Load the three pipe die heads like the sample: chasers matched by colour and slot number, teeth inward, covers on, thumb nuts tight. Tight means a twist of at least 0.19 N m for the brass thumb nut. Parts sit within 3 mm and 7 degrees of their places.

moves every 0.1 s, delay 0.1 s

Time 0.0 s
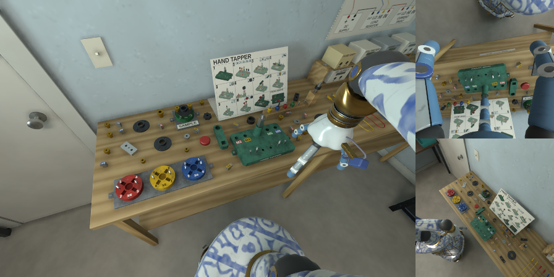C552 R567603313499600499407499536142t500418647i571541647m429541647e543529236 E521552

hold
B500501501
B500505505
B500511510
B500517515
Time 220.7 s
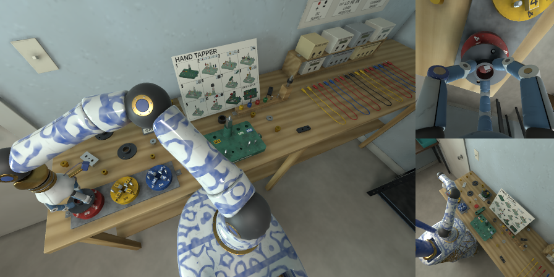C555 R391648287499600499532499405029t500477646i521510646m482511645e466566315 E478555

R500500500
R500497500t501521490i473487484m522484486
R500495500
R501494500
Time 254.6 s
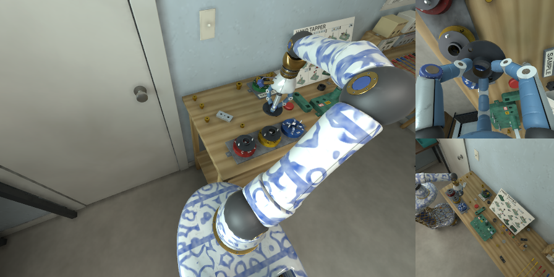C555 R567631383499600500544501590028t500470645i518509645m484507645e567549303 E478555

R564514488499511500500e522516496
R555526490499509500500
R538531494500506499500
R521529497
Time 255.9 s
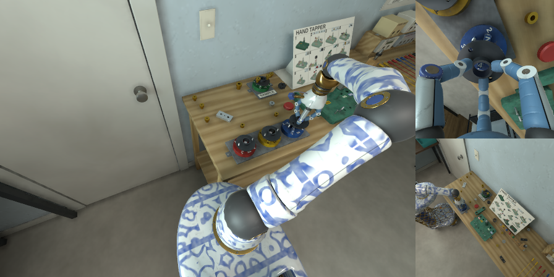C555 R599645378498600500560501580028t500470645i518509645m484507645e580559302 E478555

hold
R499499500
hold
Rt500521490i483483487m514489492
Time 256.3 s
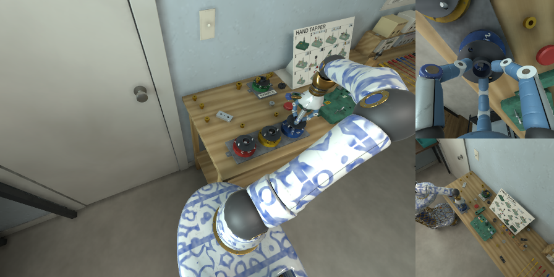C555 R598646378498600500560501580028t500470645i518509645m484507645e579559302 E478555

R500499500
R500500500
R500501500
R500501500
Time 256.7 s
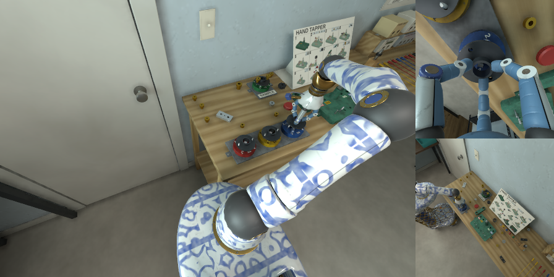C555 R598646378498600500560501580028t500471645i518509645m484507645e579559302 E478555

R500502500
R500503500
R500503500
R500503500
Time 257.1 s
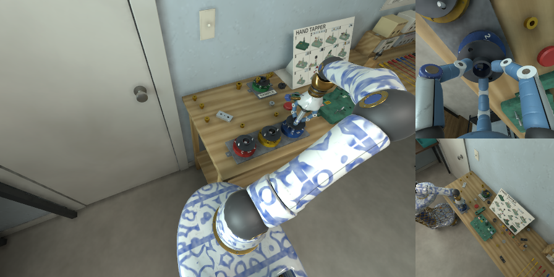C555 R598648378498600500560501580028t500471644i518509645m484507645e580559303 E478555

Rt500520491m515489491
hold
hold
R499503500
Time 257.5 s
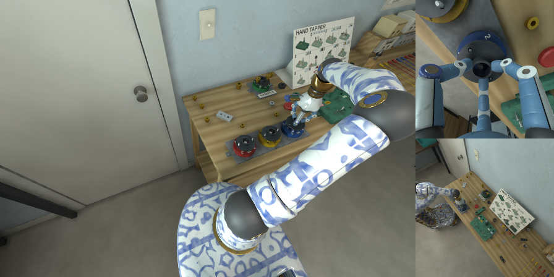C555 R598648378498600500560501580028t500471645i518509645m484507645e580560303 E478555

R500506500
R500506500
R500504500
R500502500
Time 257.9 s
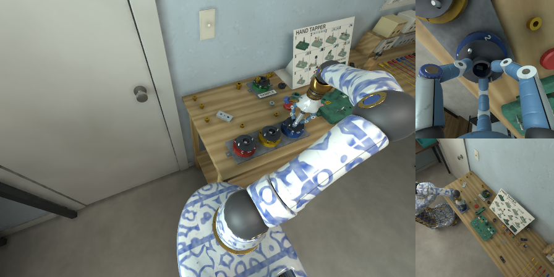C555 R598651378498600500560501580028t500471645i518509645m484507645e580560303 E478555

R500501500
hold
hold
R500501500t500510496i491491494m508494496
Rt500499500i499500500m501500500
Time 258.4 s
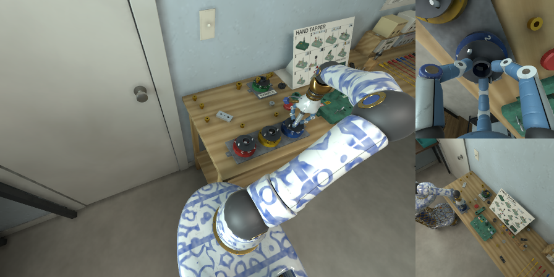C555 R598651378498600500560501580028t500471644i518509645m484507645e580561304 E478555

Ri501500500m499501500
Rt500499500i501501500m498501500
Rt500499500i502501500m498501500
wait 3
R494486500500498500500t500501500i499499500m501499500e498495495
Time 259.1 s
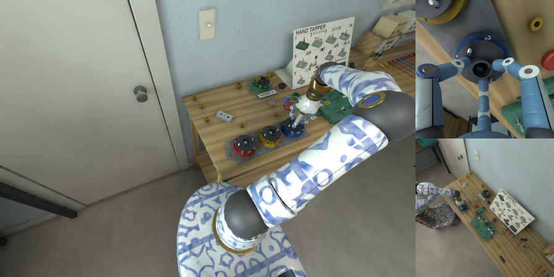C555 R598652378498600500560501580035t500467645i520511646m482508645e580561304 E478555

R485472501500495500500e493488493
R469465503500489500500i501500500m499500500e486482495
R454467506500484500500t500500501i505504501m493505501e481481498
R441479508500479500500t500500501i506504501m492506501e481484502
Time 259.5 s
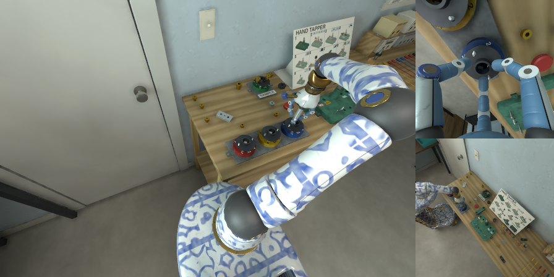C555 R593644379499600501555500583033t500468645i520510646m482508645e577556302 E478555

R433492509500476500500t500501502i505504501m494506501e483489507
R430498510500474500500t500502501e484493512
R429500510499474500500e485496516
R428500510500474500500m499501500e485499519
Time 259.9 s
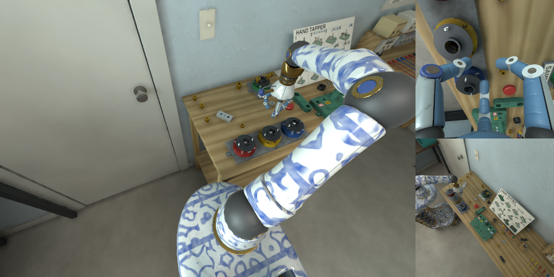C555 R568637382499600501526499596043t500469646i525514646m475514647e569550304 E478555

R429500509500474500500e484501521
R429500509500475500500e483504524
R429500509500475501500
R430500509500474501500
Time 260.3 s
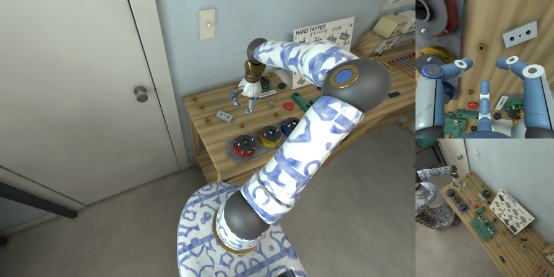C555 R538637385500600500488500599044t500470647i526515647m474515647e562551313 E478555

R431501509500475500500
R439511508500478500500e478515531
R450522507501482501500e483519529
R467528505501488501500e489518523
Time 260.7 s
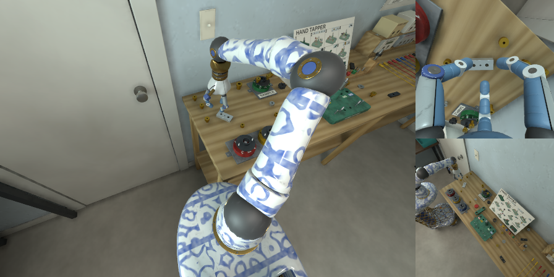C555 R505639389501600500450501586044t500470647i526515647m474515647e552555326 E478555

R481528502501493500500
R492518501
hold
hold
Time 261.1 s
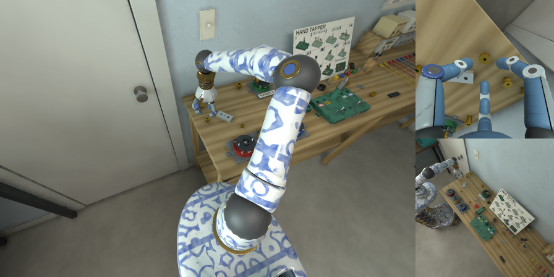C555 R495649390501600500439500579044t500470647i526515647m474515647e548561333 E478555

hold
hold
R501507500
R501515500
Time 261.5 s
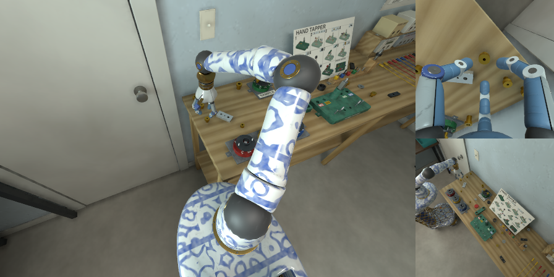C555 R495649390501600501439500579044t500470647i526515647m474515647e548561333 E478555

R501519500
R501518500
R501516500500500501500
R501513500
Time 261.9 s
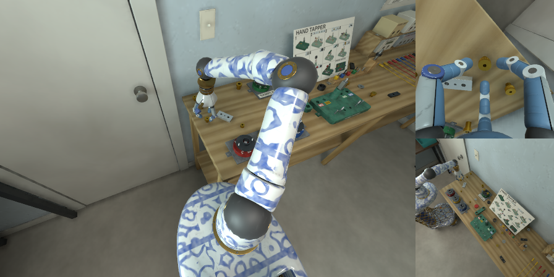C555 R495656390501600501439500579044t500470647i526515647m474515647e548563335 E478555

R500509500
R500506500
R500504500
hold
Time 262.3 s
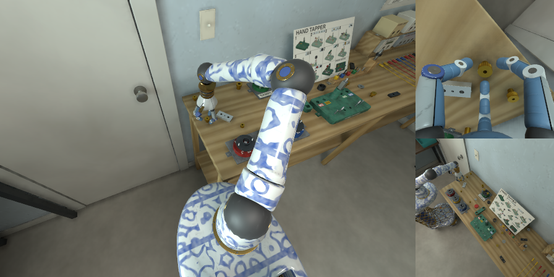C555 R496661390500600500439500579044t500470647i526515647m474515647e548565336 E478555

hold
hold
Rt500505500i496498500m504497500
hold
Rt500505500i495498500m504498500
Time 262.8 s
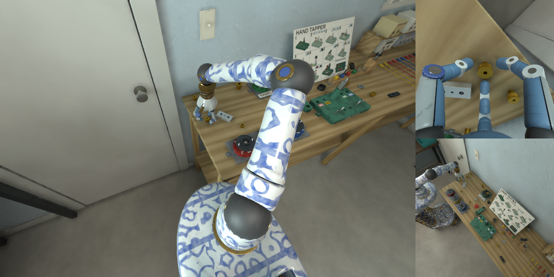C555 R496661390500600501439499579043t500471647i526514647m474515647e548565336 E478555

Rt500505500i495498500m505498500
Rt500505500i496497500m505498500
Rt500505500i496497500m504497500
Rt500505500i496497500m504497500
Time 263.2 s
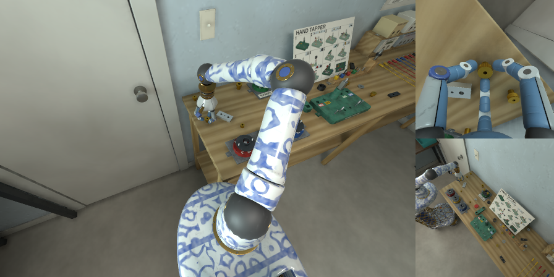C555 R496661390500600501439499579028t500478647i519511647m481511647e548565336 E478555

Rt500505500i495498500m504497500
Rt500505500i495498500m505498500
Rt500501499i498499499m502499499
Rt500508496i489493494m511494494
Rt500516491i479488487m520488487
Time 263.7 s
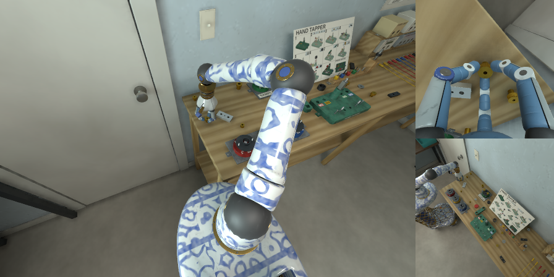C555 R496661390500600501439499579021t500482647i516510648m483509647e548565336 E478555

Rt500521488i473485481m526485482
Ri474485482
Rt500520489i475485483
hold
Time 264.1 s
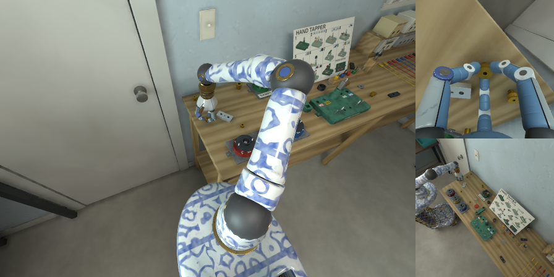C555 R496661390500600501439499579018t500484646i515509646m485508646e548565336 E478555

hold
R500485500e502496496
R500470499500499500500e502490491
R502458497500495500500e503485487
R504455494500488499500e505483484
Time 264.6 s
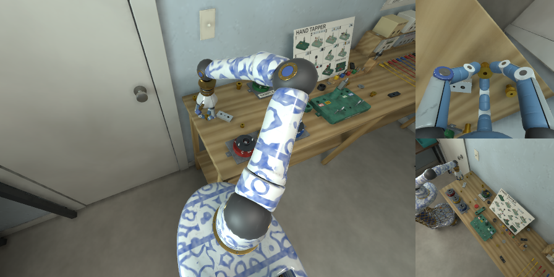C555 R496655390500600501439499579018t500484646i515509646m485508646e549563334 E478555

R509463489499476499500e511487484
R513476483499465499500e518493484
R516488480499457499500e524499485
R517495478499453499500e527504486
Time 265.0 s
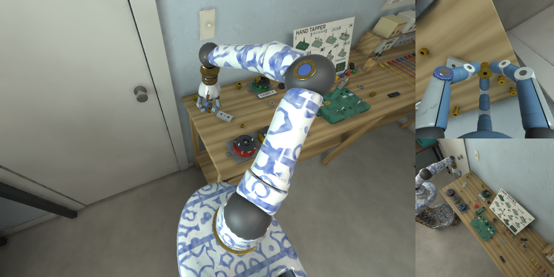C555 R499640386500600501417500555018t500484646i515509646m485508646e554558327 E478555

R517499478499452500500e528507487
R517500478499452500500e528509487
R518500477499451499500e528511487
R518500477499451499500e527514487
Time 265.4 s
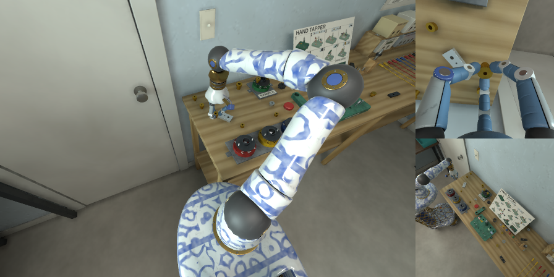C555 R506639376499600501401499488018t500484646i515509646m485508646e565560321 E478555

R517500477499452499500e527515487
R517500478500452499500i476484483m526487483e526517487
R517500478499452499500e525518487
R517501477499452499500e524520486
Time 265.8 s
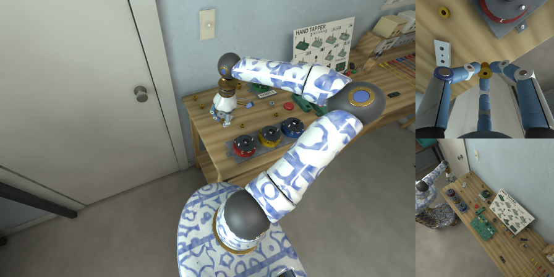C555 R514639367500600501434500425018t500484646i515509646m485508646e577566315 E478555

R517501477499452499500e523521486
R517500477499451499500e522522486
R517500478499451499500e521523486
R517500479499453499500e519523486
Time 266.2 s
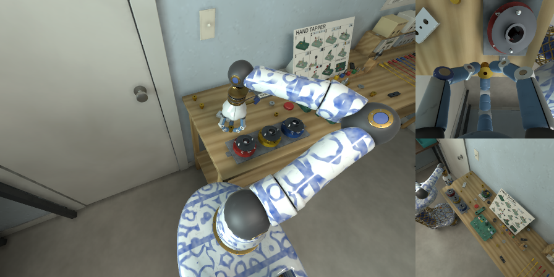C555 R521639357500600500499500400018t500484646i515508646m485509646e588575309 E478555

R515500481499459499500m524485484e516521487
R512501484499466499500
R508507490499477499500
R504513495499488500500
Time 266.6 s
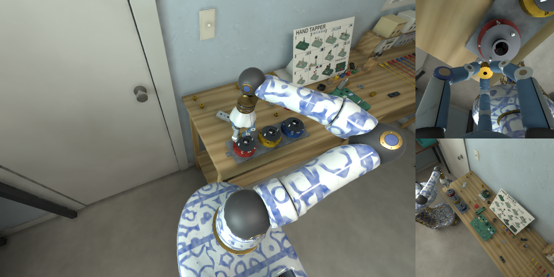C555 R527639350500600500552500415018t500484646i515508646m485509646e595584303 E478555

R501510498
R500503499500499500500
hold
hold
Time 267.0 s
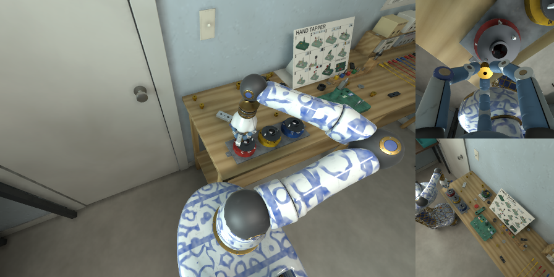C555 R529643347500600500566500425018t500484646i515508646m485508646e596587302 E478555

R501503500
R502507500
R501506500
R500504500
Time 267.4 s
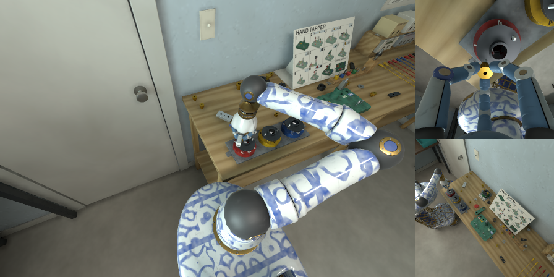C555 R529644347500600500566500425018t500484646i515508646m485508646e597588302 E478555

R500503500
R500503500
R500503500
R500503500
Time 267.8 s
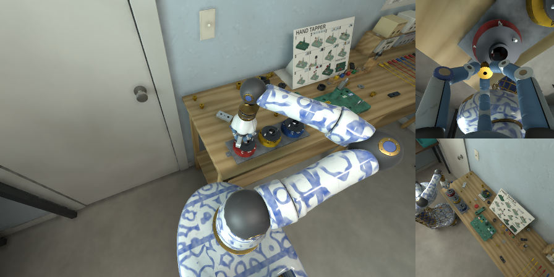C555 R529646347500600500566500425018t500484646i515508646m485508646e597589302 E478555

hold
hold
hold
R499501500
R498502500
